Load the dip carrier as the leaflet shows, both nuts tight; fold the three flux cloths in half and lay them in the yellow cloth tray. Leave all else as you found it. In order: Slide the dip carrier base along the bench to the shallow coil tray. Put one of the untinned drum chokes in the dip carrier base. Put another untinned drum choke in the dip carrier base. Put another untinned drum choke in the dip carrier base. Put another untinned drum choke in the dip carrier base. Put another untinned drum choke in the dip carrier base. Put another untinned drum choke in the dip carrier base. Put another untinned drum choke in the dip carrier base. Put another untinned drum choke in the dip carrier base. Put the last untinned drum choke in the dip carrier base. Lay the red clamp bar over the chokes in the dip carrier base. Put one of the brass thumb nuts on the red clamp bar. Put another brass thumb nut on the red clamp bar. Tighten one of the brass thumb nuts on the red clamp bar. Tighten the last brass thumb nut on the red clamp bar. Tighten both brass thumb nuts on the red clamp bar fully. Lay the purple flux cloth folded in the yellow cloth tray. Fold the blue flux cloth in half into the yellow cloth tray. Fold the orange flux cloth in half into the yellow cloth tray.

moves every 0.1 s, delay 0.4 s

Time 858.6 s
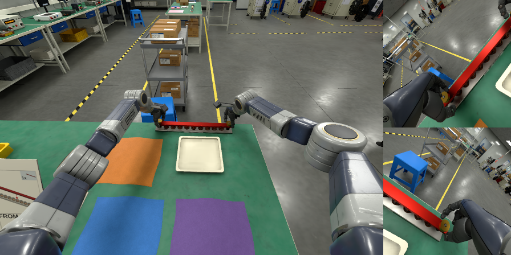C543 R546635408500600500503500600012t498527625i531565626m506544574r490541566l478540560e578569311 L459636409500600500466500406022t515479624i515428625m506457574r490460566l478461559e430587309 E500543

Rt509504500i495495498
Rt511504499i494495498
Rt513504499i493496498
Rt514504499i492495498
Rt514506498i492494497
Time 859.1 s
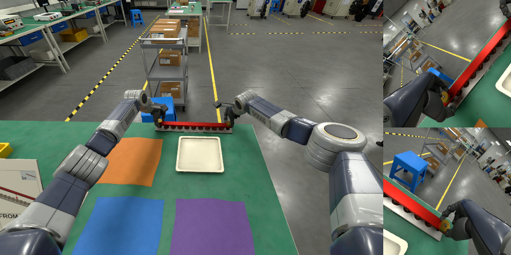C543 R546636408500600500503500600003t501534625i529559625m506544574r490541566l478540560e578569311 L459636409500600500466500406022t515479624i515428625m506457574r490460566l478461559e430587309 E500543

Rt514507498i493493497
Ri496492498
Rt509507499i498493499
Rt509501500i499499500
Rt509495501i498505500
